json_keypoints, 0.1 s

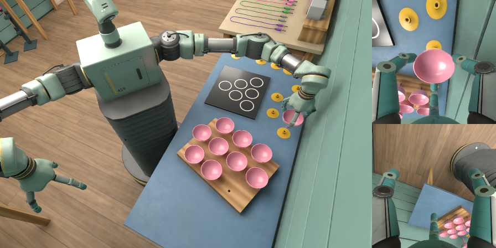R 437 -329 289, 0 0 -100, -57 82 0, 142, tips 0 -82 147, 71 41 147, -71 41 147. L 478 594 141, 1 0 -100, 37 93 1, 79, tips 0 48 146, 41 -23 146, -40 -23 146. Base. Camera 808 15 952, -52 15 -84, 39 92 -8
{"right": {"points": [437.1, -329.1, 408.6, 483.6, -395.5, 288.6, 390.8, -262.6, 288.6], "thumb": [0.0, -81.8, 146.7], "index": [70.7, 40.8, 146.7], "middle": [-70.7, 40.8, 146.7]}, "left": {"points": [477.1, 593.5, 261.1, 496.5, 639.8, 141.5, 460.4, 548.1, 140.8], "thumb": [0.0, 48.1, 146.3], "index": [41.3, -22.6, 146.1], "middle": [-40.4, -23.2, 146.1]}, "base": [0.0, 0.0, 0.000]}

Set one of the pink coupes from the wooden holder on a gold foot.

{"right": {"points": [437.0, -328.7, 408.8, 483.6, -395.0, 288.7, 390.7, -262.2, 288.8]}, "left": {"points": [475.6, 594.0, 234.4, 492.8, 633.4, 114.7, 462.0, 555.2, 114.1], "thumb": [0.0, 36.0, 144.7], "index": [25.3, -12.8, 143.2], "middle": [-25.4, -14.2, 143.1]}, "base": [0.1, -0.1, 0.000]}
